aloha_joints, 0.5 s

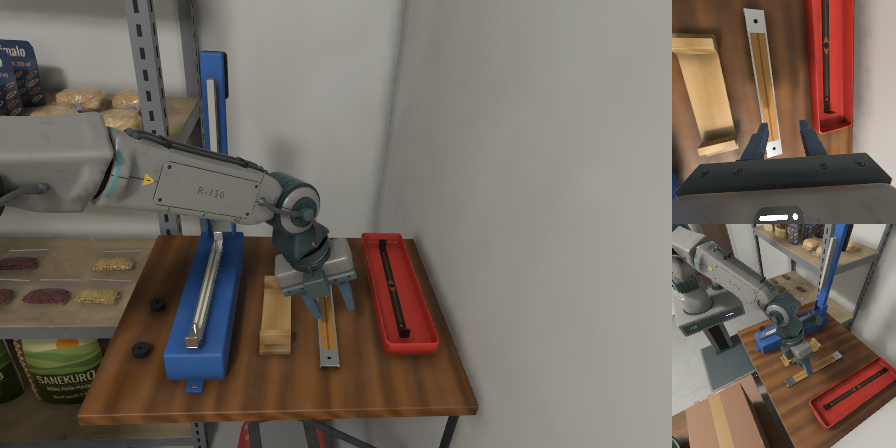R joints -7 47 25 73 -27 42 -51, 720 253 71, 35 14 -93, 94 -5 35, 44. Torso joints 469. Base. Camera 636 -306 575, 12 84 -53, 99 -10 7
[-0.116, 0.829, 0.437, 1.275, -0.470, 0.738, -0.896, 0.40, 0.469, 0.000, 0.000, 0.000]

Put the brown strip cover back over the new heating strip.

[-0.120, 0.829, 0.422, 1.308, -0.484, 0.676, -0.876, 0.40, 0.469, 0.000, 0.000, 0.000]
